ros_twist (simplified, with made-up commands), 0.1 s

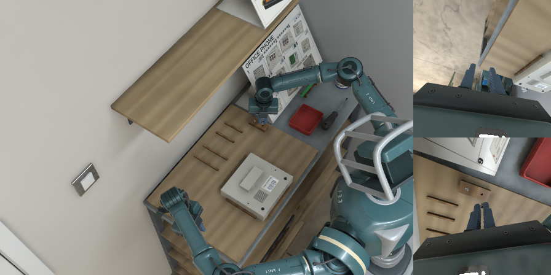R 557 -210 88, 1 -1 -100, -84 -54 -1, 8. L 461 336 148, -33 -6 -94, 16 -99 0, 30. Base. Camera -26 770 1639, 38 -42 -82, -81 -59 -8

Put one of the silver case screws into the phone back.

right_twist: {linear: {x: -0.102, y: 0.219, z: 0.038}, angular: {x: 0.00, y: -0.01, z: 0.99}}
right_gripper: {position: 0.005}
left_twist: {linear: {x: 0.000, y: 0.000, z: 0.000}, angular: {x: 0.00, y: 0.00, z: 0.00}}
left_gripper: {position: 0.030}
cmd_vel: {linear: {x: 0.000, y: 0.000}, angular: {z: 0.00}}
